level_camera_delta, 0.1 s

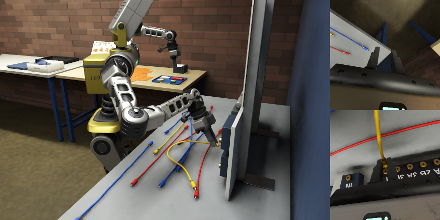R 191 506 909, 45 87 -21, 41 0 91, 13. L 63 364 1656, 14 99 0, 0 0 100, 28. Base. Camera 569, -1 37 93, 100 1 0

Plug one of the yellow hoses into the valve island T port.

R510499489501500502488 L500500500 B500500500
